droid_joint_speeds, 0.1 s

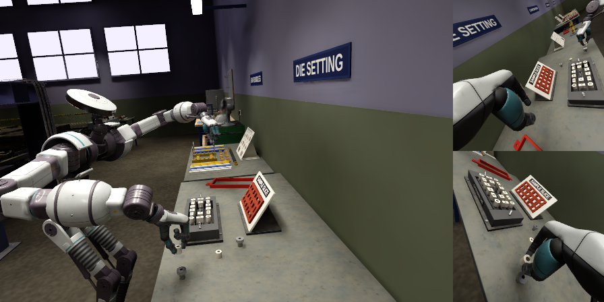R joints 107 79 -84 92 115 -55 -46, 704 -505 958, 3 3 -100, 66 75 4, 7, tips 21 39 153, 24 77 155, 9 56 79. L joints 150 74 -109 113 105 -49 -3, 685 296 1186, 15 -13 -98, -74 64 -20, 9, tips 21 -37 153, 24 -79 154, 9 -54 92. Torso joints 431. Base. Camera 1060 -1370 1497, -17 96 -22, 98 16 -8

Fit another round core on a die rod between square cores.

[0.48, -0.12, -0.45, 0.39, -0.19, 0.12, 0.39, 1.00, 0.000, 0.000, 0.000, 0.000, 0.000, 0.000, 0.000, 0.000, 0.000, 0.02, 0.01, 0.01, 0.00, 0.01, -0.02, 0.00, 0.92, 0.000, 0.000, 0.000, 0.000, 0.000, 0.000, 0.000, 0.000, 0.000, -0.007, 0.000, 0.000, 0.00]
